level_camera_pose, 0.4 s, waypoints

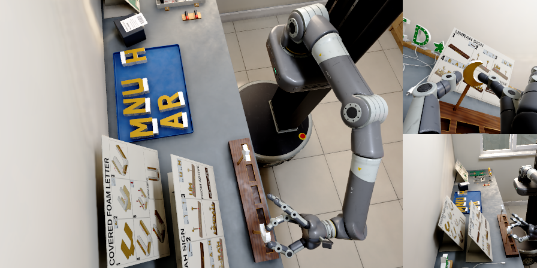R 239 958 -2, -99 -6 -11, -8 -40 91, 34, tips 0 -29 176, 30 124 157, 0 28 178, -30 124 157. Base. Camera 1125, 0 94 35, 100 0 0
R560740249401494489492460591034t500500500i500500500m500500500r500500500 B500500500

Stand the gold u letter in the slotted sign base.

R571738251401494489493460591034t500499500m500500499r500501500
